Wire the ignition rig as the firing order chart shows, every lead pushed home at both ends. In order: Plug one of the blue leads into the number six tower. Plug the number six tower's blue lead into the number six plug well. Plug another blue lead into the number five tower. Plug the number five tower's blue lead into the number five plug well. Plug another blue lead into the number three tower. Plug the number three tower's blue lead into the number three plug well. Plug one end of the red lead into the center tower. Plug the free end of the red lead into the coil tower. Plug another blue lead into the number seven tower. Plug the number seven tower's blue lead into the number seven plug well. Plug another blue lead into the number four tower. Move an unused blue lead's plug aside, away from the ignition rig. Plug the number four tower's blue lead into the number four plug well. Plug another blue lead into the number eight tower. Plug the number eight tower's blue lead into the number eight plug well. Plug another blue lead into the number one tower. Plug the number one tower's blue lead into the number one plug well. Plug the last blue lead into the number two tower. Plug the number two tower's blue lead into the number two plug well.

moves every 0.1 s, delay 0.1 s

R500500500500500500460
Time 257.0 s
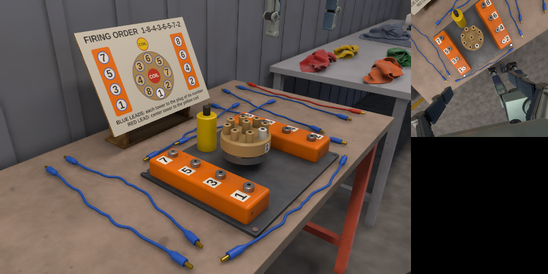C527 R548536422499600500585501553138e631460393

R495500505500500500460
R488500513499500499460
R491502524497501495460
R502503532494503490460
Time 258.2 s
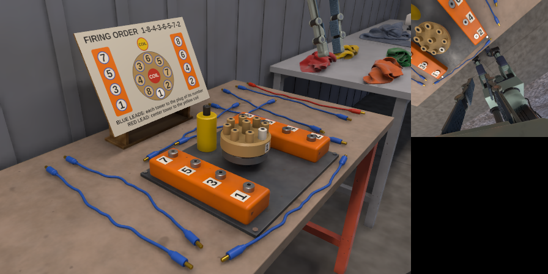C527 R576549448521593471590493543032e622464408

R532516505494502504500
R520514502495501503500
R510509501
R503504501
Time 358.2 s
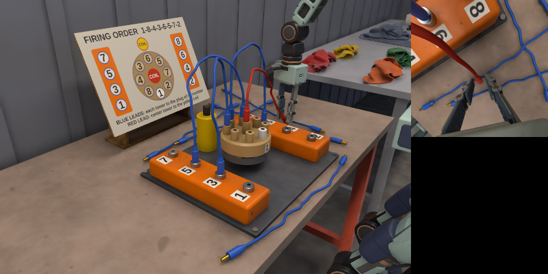C527 R568622524498600499444499583025e607481490

hold
hold
hold
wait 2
R502489501
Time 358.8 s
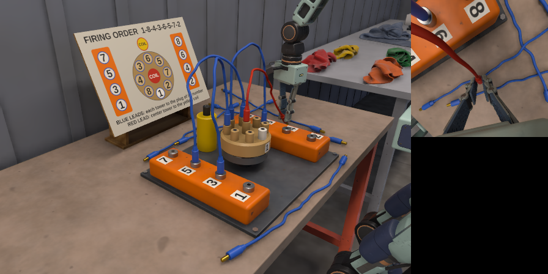C527 R568622524498600499444499583016e607481490

R505477502500500501500
R508464500500498502500
R509457496500496502500
R509452491501493503500
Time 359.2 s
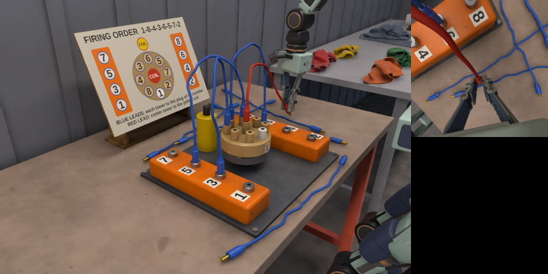C527 R570611524496600500442498582016e613475487

R508452486500491504500
R503453483499489506500
R495454482498488507500
R481461484494487507500
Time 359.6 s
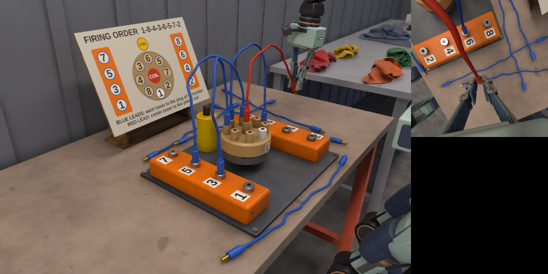C527 R572587517487599499430491571016e632463472

R467469489491486508500
R457478495489487507500
R452483498488488506500
R449488499487488506500e471519531
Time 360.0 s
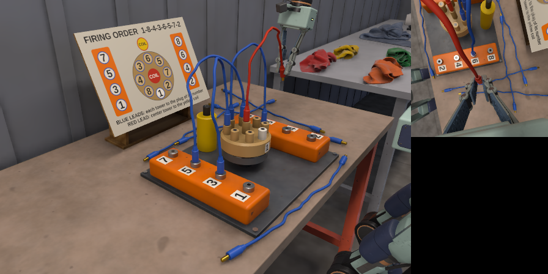C527 R558577514480597483419493559016e631464475

R448491499487488505500e468524533
R448494497488489504500
R448496495488489504500
R449499490489488504500
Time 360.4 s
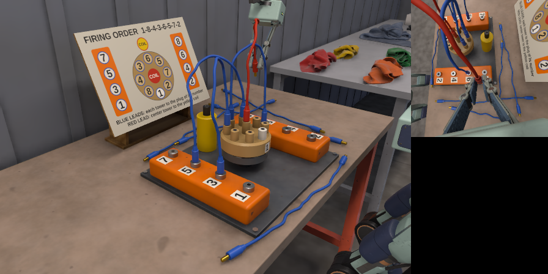C527 R533572512480589459409499542016e614478493

R450502485490487504500
R454506478491487503500
R459510472492487502500
R463513466494488502500
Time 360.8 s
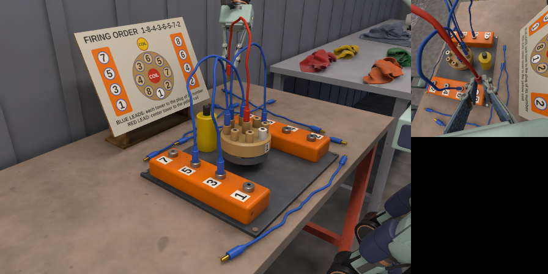C527 R516574504486583445403501525016e601492500

R468515462496489502500
R474514461497491502500
R480512463497493502500
R487509471498496501500
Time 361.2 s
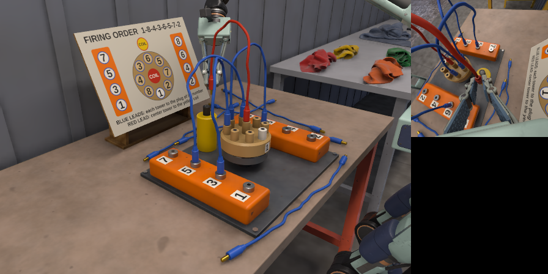C527 R503580488494579439400500509016e587507498

R493506480
R498502490
hold
R500500501
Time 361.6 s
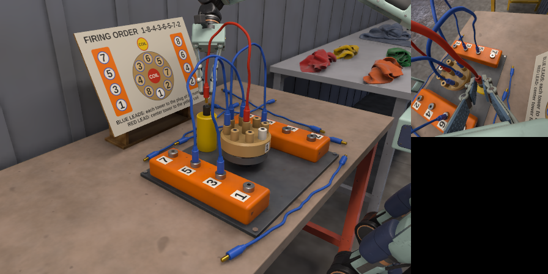C527 R501582480495578438400499507016e584508495

hold
R500500500
hold
R501502499
R501505499
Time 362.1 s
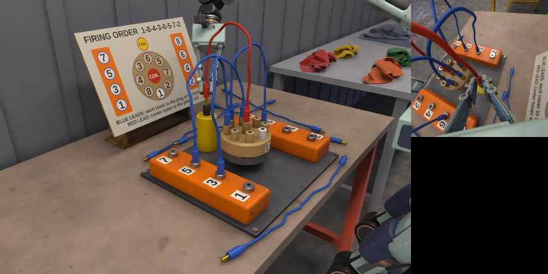C527 R500582481495578438400499507016e584508495

R501506500501500501500
R500506500
R500506500500500500500
R500506500
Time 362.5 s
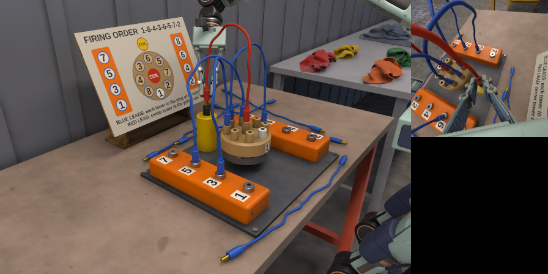C527 R501585480495578438400499507016e585508495

R500504500
hold
hold
R500506500
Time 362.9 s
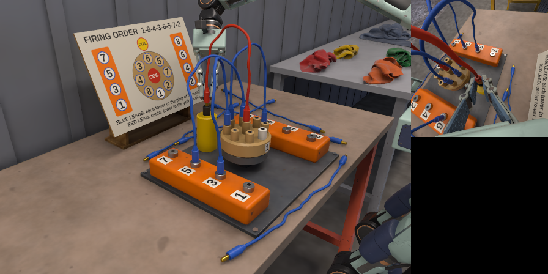C527 R501586480495578438400499507016e584509496

R500511500501500500500
R501514499
R501514499502500499500
R501517499503500499500
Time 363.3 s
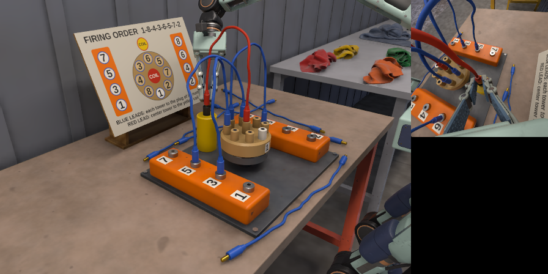C527 R501588480494578438400498507016e584509496

R501520499
R502517499
R501517499502500498500
R501512499
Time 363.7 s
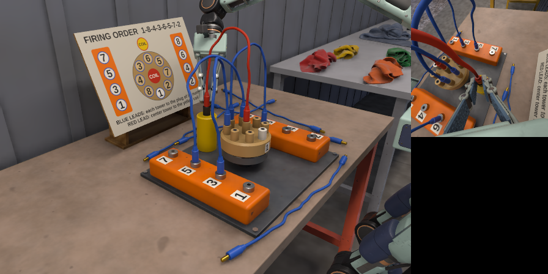C527 R501589480493579439400497507016e584509496

R501507500501500498500
R500502500500500498500
R500497500499500499500
hold
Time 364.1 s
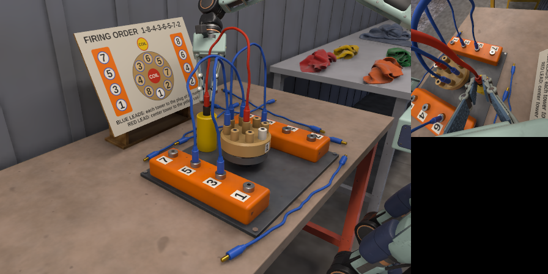C527 R501589480494578438400499507016e584510496

hold
R500496500500500500510
hold
hold
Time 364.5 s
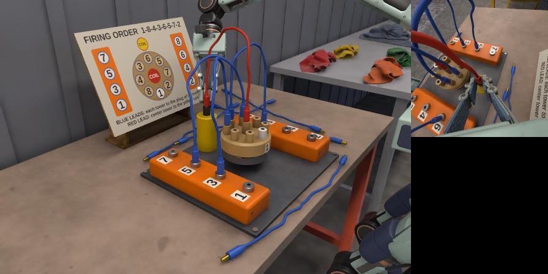C527 R501588480494578438400499507025e584509496

hold
R501498505
R503489513501500500500
R507479523504500499500
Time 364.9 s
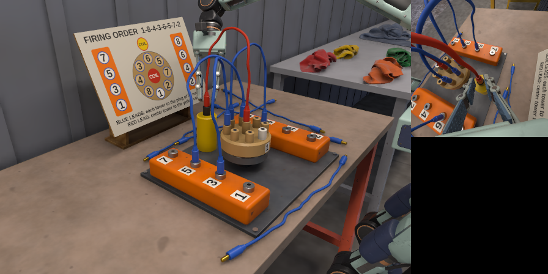C527 R501586483494579439400499507026e585509496

R513470528508501499500
R519465529512502499506e516466489
R525461528515502498500
R528461524517502497500
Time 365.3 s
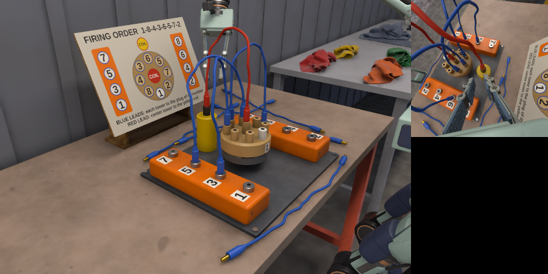C527 R509571495494588452400499510031e592496493

R530462522518502497500
R531464519518502496500
R532467516518502496500
R532470512518503495500
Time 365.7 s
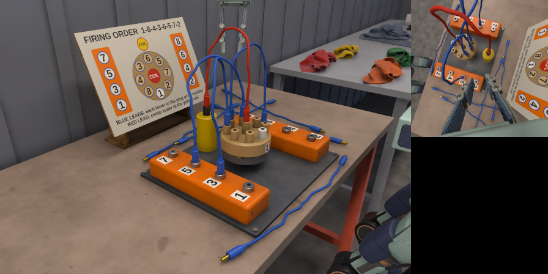C527 R520557503496597474401500513032e601483485

R534473507518504495500
R537478502518505494500
R539485495517507494500
R541493487515508493500
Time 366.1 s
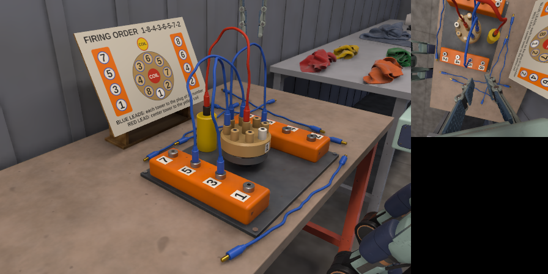C527 R536547506502600501402502520032e613470473

R542501478513510492500
R541510472511511492500
R538517468510510492500
R536523466508509492500
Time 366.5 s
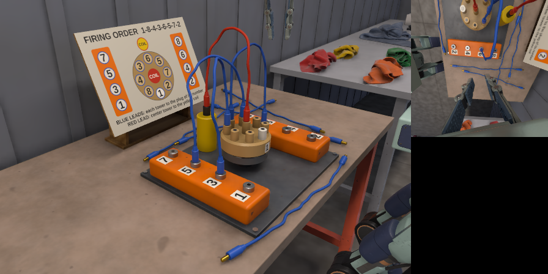C527 R554548496513597519407506535032e626463461

R534528467508508492500
R532532469509507492500
R530534471509506493500
R528537473509504493500
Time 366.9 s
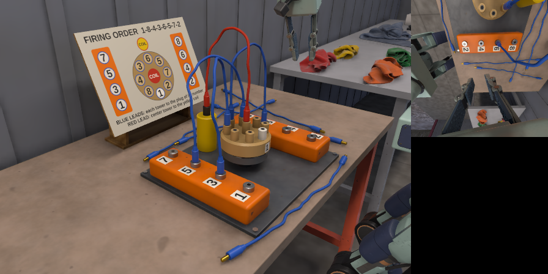C527 R570563481527591531413510548032e630461455

R527540475509502493500
R525541477510501493500
R524542479510501493500
R523544479510500494500
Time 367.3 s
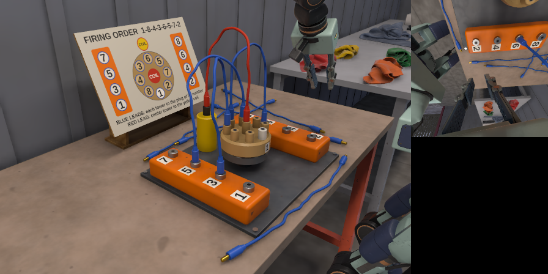C527 R582581471537582544415511551032e619465452

R521545480510499494500
R521544481510499494500
R520545482509499495500
R520546484509499496500
